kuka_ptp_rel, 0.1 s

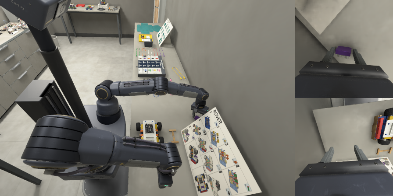R joints -19 8 -24 118 -21 55 8, 359 -271 192, 0 0 -100, 2 100 0, 66. L joints -12 81 -46 34 37 64 35, 716 156 29, 15 -14 -98, -70 69 -20, 60. Torso joints 524. Base. Camera 263 -437 853, 7 70 -71, 100 -5 4

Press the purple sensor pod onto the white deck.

; hold
